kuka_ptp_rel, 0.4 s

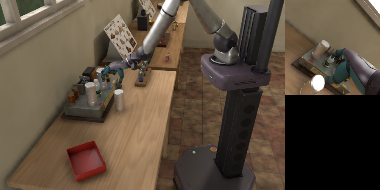R joints -4 43 -14 109 7 -27 6, 635 -87 979, 32 -11 -94, 91 -25 34, 67, tips 15 6 124, 24 88 126, 6 88 125, -10 40 66, -22 39 59. Torso joints 768. Base. Camera 678 1141 1641, -14 -84 -53, -98 18 -2

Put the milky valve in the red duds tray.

PTP_REL {A1 -1.97, A2 4.24, A3 -6.02, A4 -13.74, A5 6.16, A6 11.19, A7 -2.10}
GRIP(66.8)
